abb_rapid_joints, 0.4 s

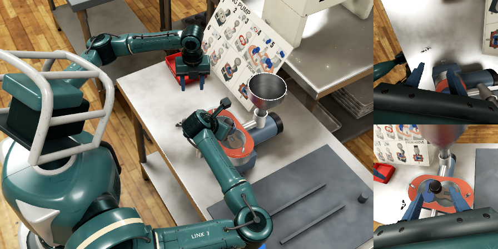R joints 83 22 -83 109 -137 77 69, 524 20 209, 67 25 -70, 34 -94 -1, 60. L joints 82 37 -69 82 82 -104 -75, 535 219 199, 0 -1 -100, 89 -46 1, 52. Torso joints 384. Base. Camera 23 -556 1172, 33 52 -79, 85 -53 0
T_ROB_R: MoveAbsJ [82.8,22.1,-83.1,108.6,-136.7,77.2,68.6], vmax, fine, tool0;
T_ROB_R: g_MoveTo 60.0;
T_ROB_L: MoveAbsJ [82.4,37.4,-69.2,81.9,81.9,-104.3,-75.1], vmax, fine, tool0;
T_ROB_L: g_MoveTo 52.0;
Set_torso [383.9];
Set_base [0.0,0.0,0.0];

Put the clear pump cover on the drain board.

T_ROB_R: MoveAbsJ [80.6,20.2,-84.4,102.8,-138.9,73.2,66.9], vmax, fine, tool0;
T_ROB_L: MoveAbsJ [82.4,37.4,-69.2,82.0,81.9,-104.3,-75.2], vmax, fine, tool0;
Set_base [0.0,-0.2,0.0];
